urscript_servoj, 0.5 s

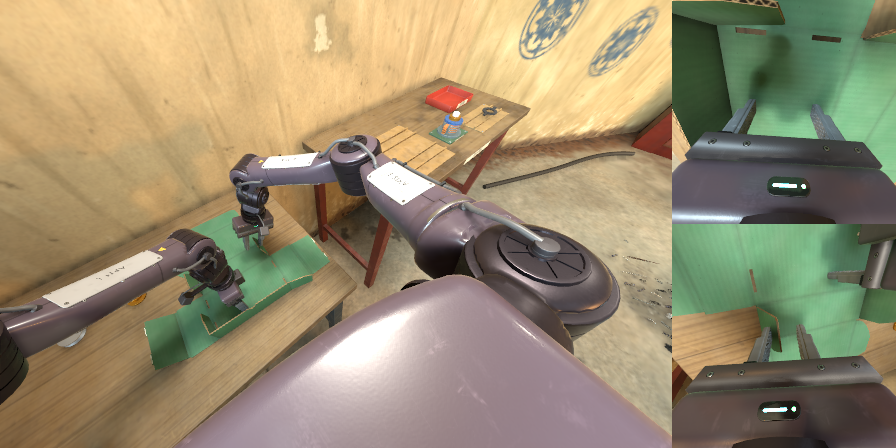R joints 78 16 -101 52 -60 12 129, 595 -72 71, 1 29 -96, 1 96 29, 35. L joints 79 10 -115 70 -61 -2 62, 490 47 15, 0 0 -100, 100 -1 0, 79. Torso joints 784. Base. Head -38 53. Camera 110 -46 708, 48 -37 -80, -61 -79 0
servoj([1.3527, 0.2792, -1.7661, 0.9095, -1.0557, 0.2160, 2.2537]) # right
rq_move(173) # right
servoj([1.3741, 0.1803, -2.0101, 1.2301, -1.0619, -0.0321, 1.0755]) # left
rq_move(72) # left
set_torso([0.784])
set_base([0.000, 0.000, 0.0000])
set_head([-0.6550, 0.9205])

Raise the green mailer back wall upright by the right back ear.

servoj([1.3926, 0.2935, -1.7990, 0.9226, -1.1318, 0.1655, 2.2508]) # right
servoj([1.3512, 0.1692, -2.0230, 1.2001, -1.0405, -0.0302, 1.0603]) # left
rq_move(71) # left
set_torso([0.783])
set_base([0.000, 0.000, 0.0005])
